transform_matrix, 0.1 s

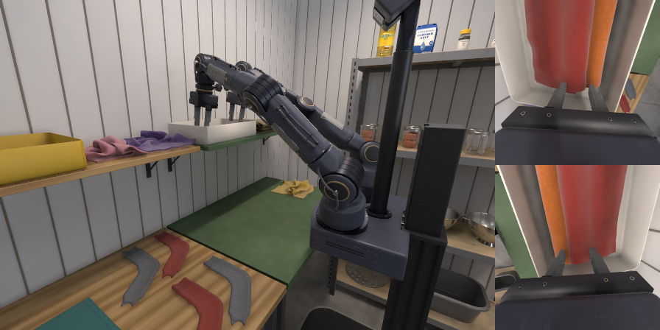R 612 8 493, 19 1 -98, 98 0 19, 46. L 607 233 489, 17 0 -98, -98 0 -17, 43. Base. Camera -92 904 585, 56 -79 -27, -82 -58 1
right matrix: -0.006 0.981 0.194 0.612 1.000 0.005 0.008 0.008 0.007 0.194 -0.981 0.493; gripper: 0.046
left matrix: -0.001 -0.985 0.173 0.607 -1.000 0.001 -0.002 0.233 0.002 -0.173 -0.985 0.489; gripper: 0.043
base: 0.000 0.000 0.000

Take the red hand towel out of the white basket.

right matrix: -0.006 0.981 0.195 0.613 1.000 0.006 0.003 0.008 0.002 0.195 -0.981 0.490
left matrix: -0.001 -0.984 0.180 0.606 -1.000 0.001 0.000 0.230 0.000 -0.180 -0.984 0.486; gripper: 0.040
